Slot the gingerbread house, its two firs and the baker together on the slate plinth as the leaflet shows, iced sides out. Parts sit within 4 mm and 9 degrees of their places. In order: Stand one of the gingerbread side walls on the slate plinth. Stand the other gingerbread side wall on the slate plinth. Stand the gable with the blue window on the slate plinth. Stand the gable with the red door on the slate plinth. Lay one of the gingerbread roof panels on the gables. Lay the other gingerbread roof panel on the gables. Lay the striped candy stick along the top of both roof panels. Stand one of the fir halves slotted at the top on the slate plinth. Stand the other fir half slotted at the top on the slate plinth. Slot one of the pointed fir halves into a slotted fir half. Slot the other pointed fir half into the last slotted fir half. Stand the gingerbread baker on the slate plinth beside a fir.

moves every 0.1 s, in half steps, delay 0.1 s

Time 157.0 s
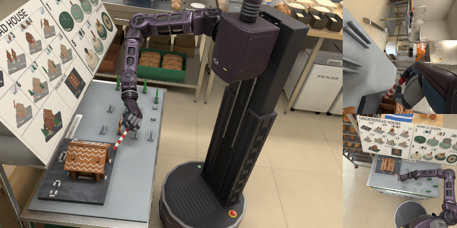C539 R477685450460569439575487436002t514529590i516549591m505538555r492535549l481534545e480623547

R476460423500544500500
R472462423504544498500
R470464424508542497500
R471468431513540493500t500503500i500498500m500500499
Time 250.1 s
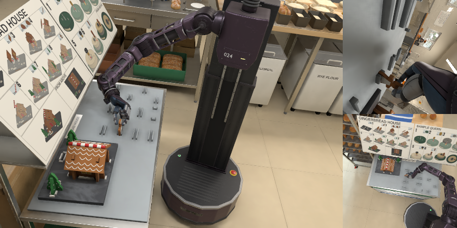C539 R468695471495537407600501495006t513525605i513552605m506536562r491534555l482533550e485651559

Rt500506500i501495500
Rt500506500i501494500
Rt500501500i501496500
Rt500505498i501493497m500500499r500500499l500500499
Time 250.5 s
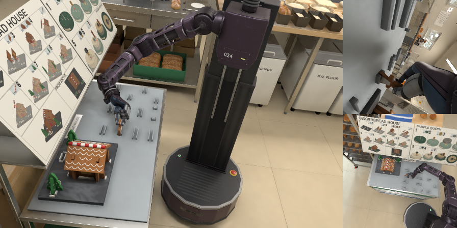C539 R468695471495537407600501495000t513530605i513548607m506536562r491534556l482533550e485651560

Rt501509496i502489495m500500497r500500497l500500498
Rt501513495i501490495l501500498
R502498500t501514496i501489496m500500497l501500498
R502490500500500498500t501512496i502489496m500500497r500500498l501501498
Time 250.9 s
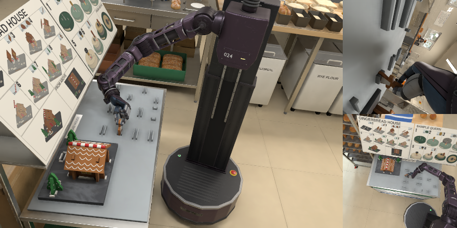C539 R468695471495537407600501495000t513531604i513546605m506537560r491534553l482533548e485651560

R502484500r500500498
R502476498i502487495m500500497r500500498l500500498
R502476498
R502482498m500500497r500500498l500500498
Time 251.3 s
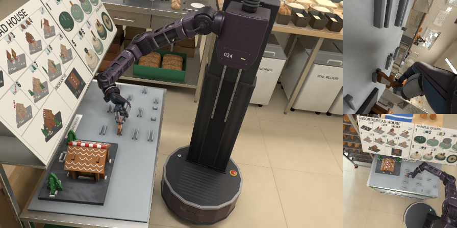C539 R468692471495537407600500495000t513531604i513547606m506537556r492534551l482533546e484650560

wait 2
Rm500501498r500501498l500501498
hold
R498496502500508504500
R487490507497524508500
